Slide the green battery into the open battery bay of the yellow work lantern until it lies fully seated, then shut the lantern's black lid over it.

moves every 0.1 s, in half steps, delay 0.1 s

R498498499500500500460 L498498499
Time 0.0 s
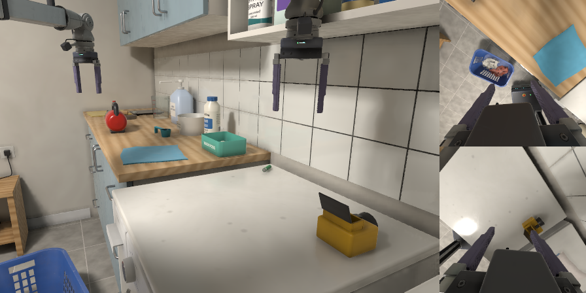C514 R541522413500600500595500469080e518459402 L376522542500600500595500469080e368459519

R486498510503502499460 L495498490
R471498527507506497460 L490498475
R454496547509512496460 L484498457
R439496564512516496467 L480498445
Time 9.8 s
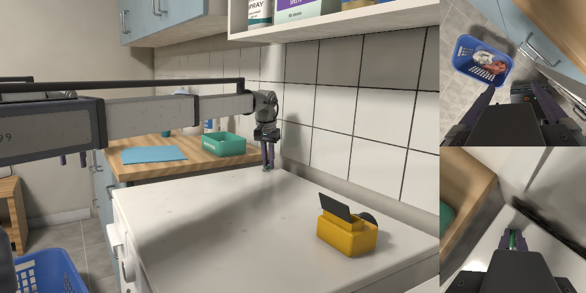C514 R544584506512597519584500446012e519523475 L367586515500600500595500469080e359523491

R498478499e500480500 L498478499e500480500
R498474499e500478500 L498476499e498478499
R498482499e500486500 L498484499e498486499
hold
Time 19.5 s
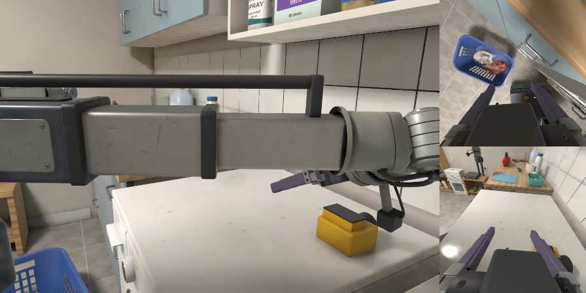C514 R533551381462550578590500544080e531519333 L367582515500600500595500469080e359519491

hold
hold
hold
hold
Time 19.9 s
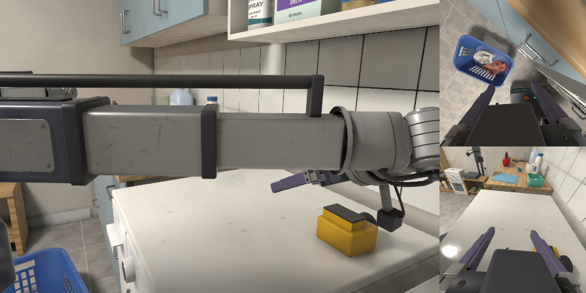C514 R533551381462550578590500544080e532519334 L367582515500600500595500469080e359519491

hold
hold
hold
hold
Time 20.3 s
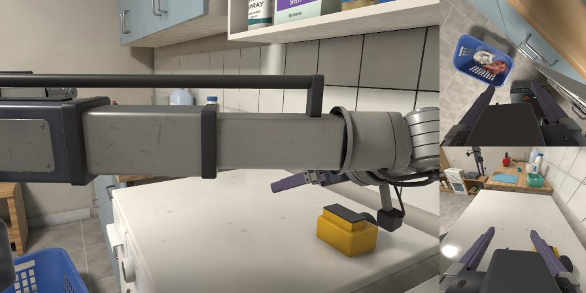C514 R533551381462550578590500544080e532519334 L367582515500600500595500469080e359519491

done
